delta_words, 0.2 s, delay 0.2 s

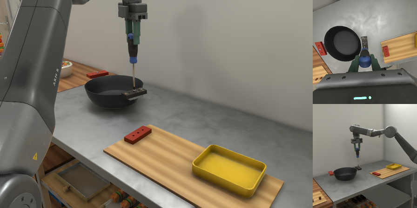R -79 167 910, 0 100 0, 61 0 -79, 32. Base. Camera 1312, 0 41 91, 100 -1 0

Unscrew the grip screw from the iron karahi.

R left 1 down 2 ccw 28 close 9 B500500500
